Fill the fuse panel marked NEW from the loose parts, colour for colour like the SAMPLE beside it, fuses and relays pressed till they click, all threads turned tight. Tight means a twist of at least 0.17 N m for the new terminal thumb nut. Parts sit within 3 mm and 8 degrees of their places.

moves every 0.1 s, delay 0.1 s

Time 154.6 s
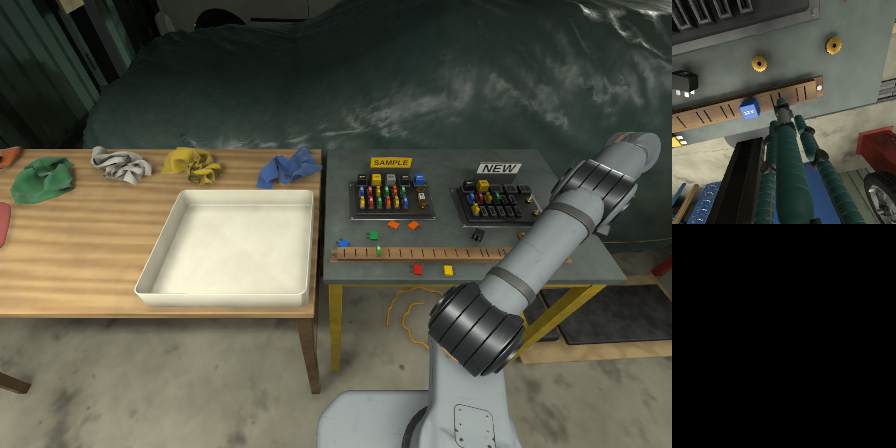C549 R648667380500600500587499549032e603587342 E500549

hold
R500500500
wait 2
R501500500
hold
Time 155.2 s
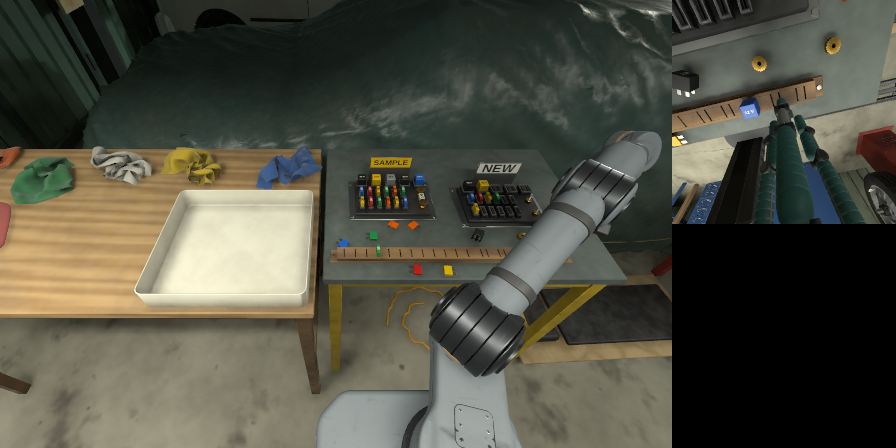C549 R648667380500600500587500549032e603587342 E500549

hold
hold
B500497500
B500490500
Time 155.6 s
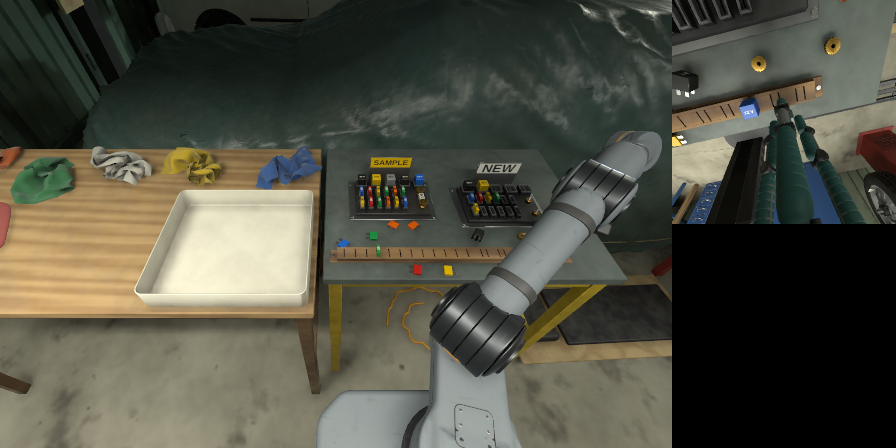C549 R648667380500600500587500549032e603587342 E500549

B500481500
B500471500
B500462500
B500454500
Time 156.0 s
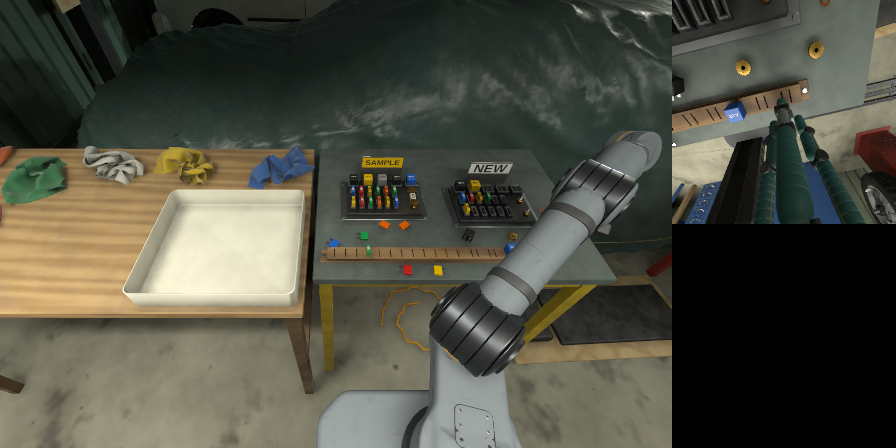C549 R648667380501600500587499549032e601587342 E500549

B500446499
B500440499
B500436500
B500434500
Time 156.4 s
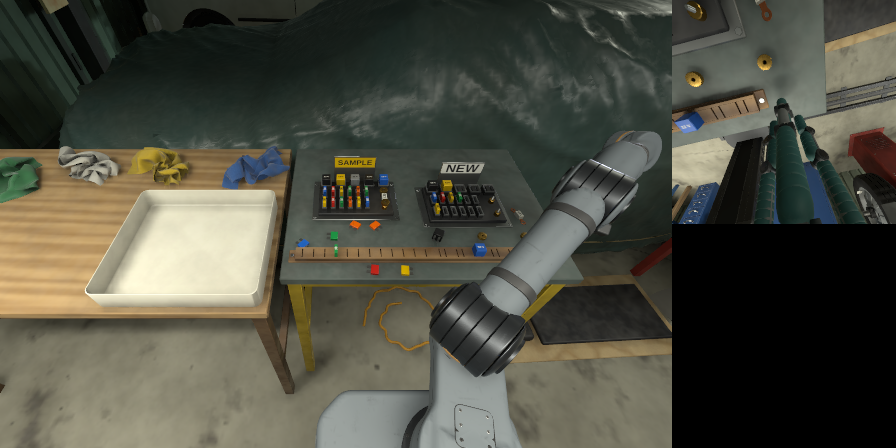C549 R648667380500600500587499549032e600587342 E500549

B501432500
B501431500
R500500500499500500500 B500431500
B500435499
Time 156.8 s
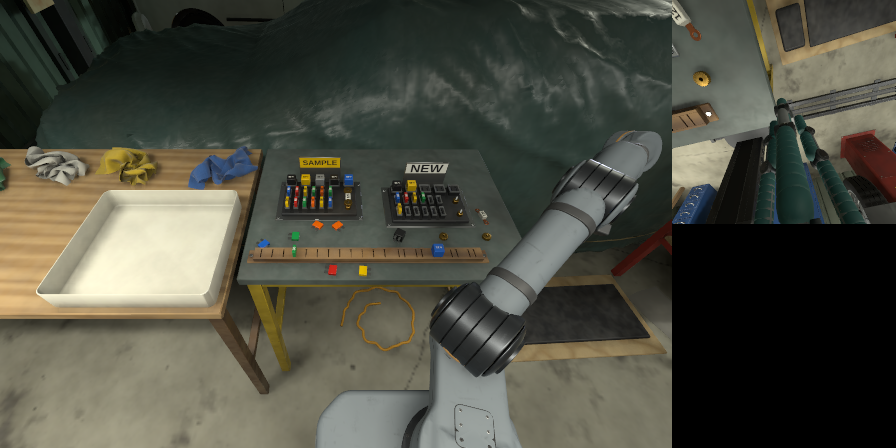C549 R648667380500600500587500549032e599587342 E500549

B500439499
B500444500
B500452500
B500459500
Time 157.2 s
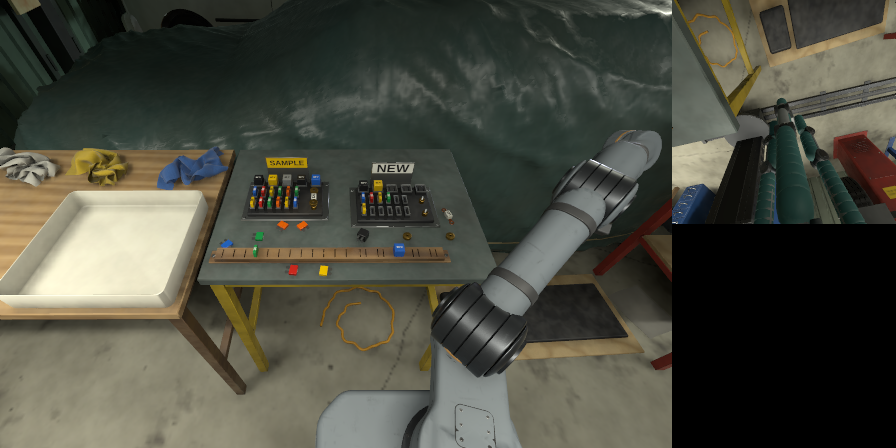C549 R648667380500600500587500549032e600587343 E500549

B500467500
B500477500
B500487500
hold
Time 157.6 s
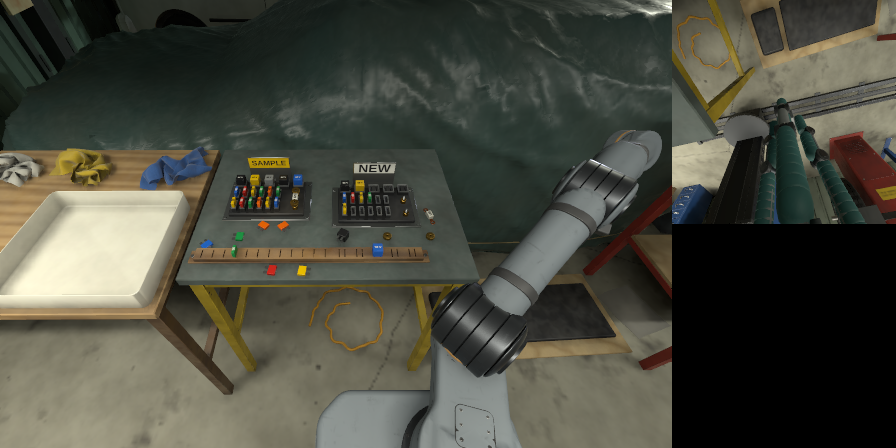C549 R648667380500600500587500549032e602587343 E500549

hold
hold
hold
hold
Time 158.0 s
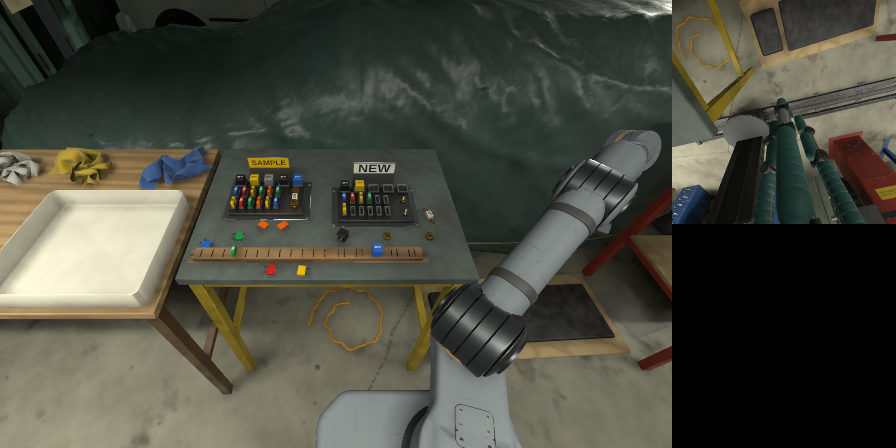C549 R648667380500600500587500549032e603587343 E500549

R501500500
hold
hold
R497491502500501500500
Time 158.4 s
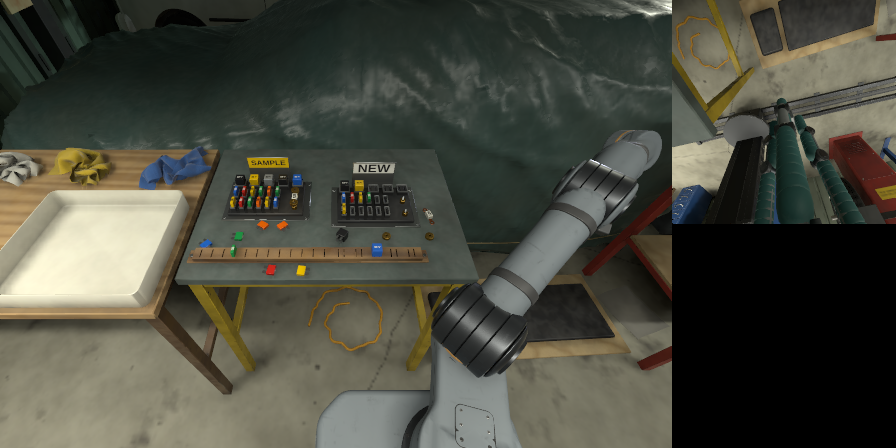C549 R648667380500600500587500549032e603587343 E500549

R491483505501504500500
R478482512502509500500
R464487519502514500500
R453493525502518500500
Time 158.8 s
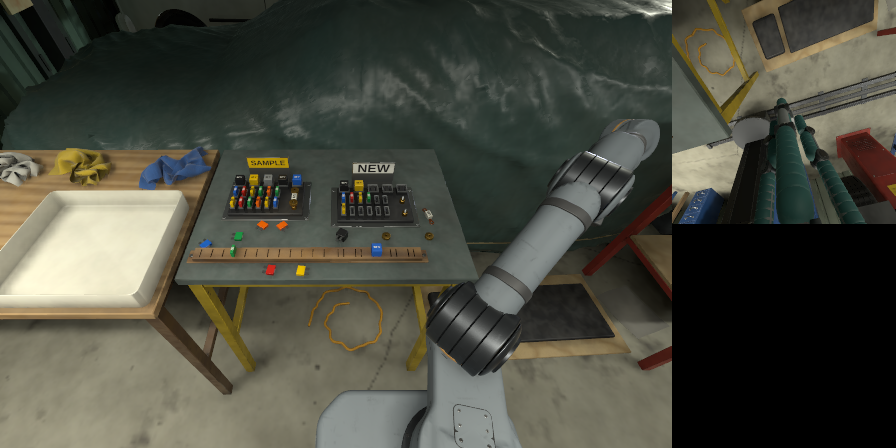C549 R642661384500600502591499540032e599583343 E500549

R448498528503520501500
R446500529504521501500e457497509
R446499529504521501500e457501509
R445500529503521502500e460499508
